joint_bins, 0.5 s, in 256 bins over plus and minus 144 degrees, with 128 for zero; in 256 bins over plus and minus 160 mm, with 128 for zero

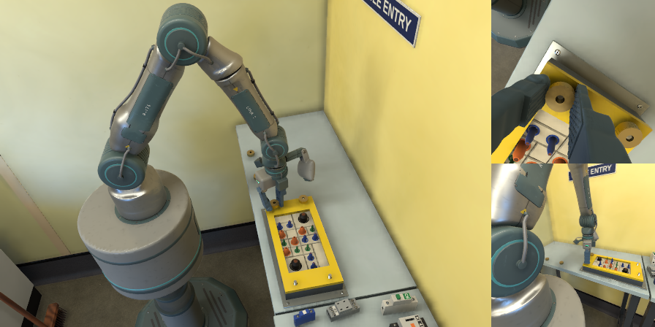R joints 23 30 128 1 22 67, 414 -165 62, 0 1 -100, 100 -3 0, 27. Torso joints 234. Base. Camera 40 -889 973, 27 69 -67, 89 -45 -11

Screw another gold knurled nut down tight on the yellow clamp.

130 128 129 129 128 180 0 128 128 128 128
